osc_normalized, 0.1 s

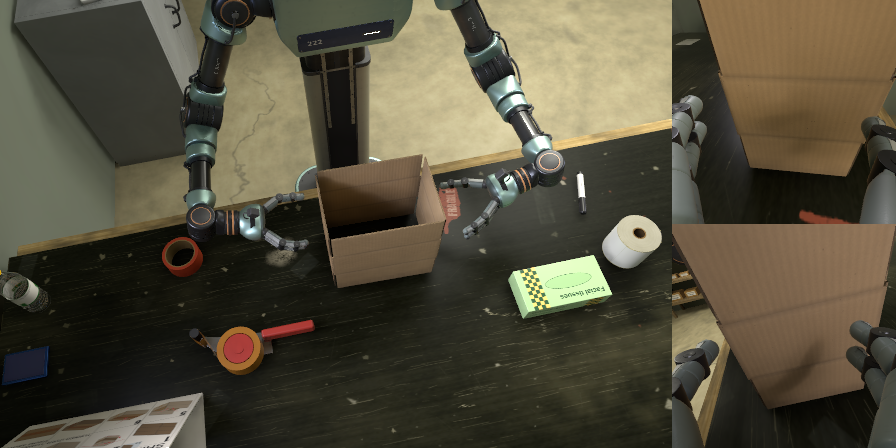R 456 -187 184, 6 98 -21, 98 -9 -15, 108, tips 0 -64 146, 12 61 147, -12 61 147. L 498 199 179, 12 -96 -24, -99 -11 -8, 126, tips 0 74 146, 12 -74 147, -12 -74 147. Base. Camera 1093 -150 1318, -47 4 -88, 18 98 -5

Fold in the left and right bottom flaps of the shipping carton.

[-0.036, -0.009, 0.055, -0.079, 0.057, -0.043, -0.32, 0.000, 0.084, -0.002, 0.000, -0.060, 0.000, 0.000, -0.063, -0.001, 0.028, 0.015, 0.050, 0.092, -0.020, 0.034, -1.00, 0.000, 0.000, 0.000, 0.000, 0.000, 0.000, 0.000, 0.000, 0.000, 0.000, 0.000, 0.000]
